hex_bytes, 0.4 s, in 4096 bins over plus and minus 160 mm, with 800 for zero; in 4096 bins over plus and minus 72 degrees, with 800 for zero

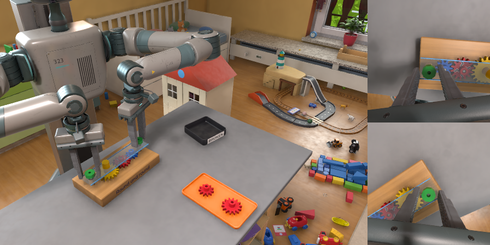R -300 649 695, 0 100 0, -98 0 -20, 43. L -168 649 868, 0 100 0, -41 0 -91, 43. Base. Camera 738, 0 55 83, 100 1 0

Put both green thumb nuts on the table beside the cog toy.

800800800800800800FA87FF8007FC7F780980FFA9800800800
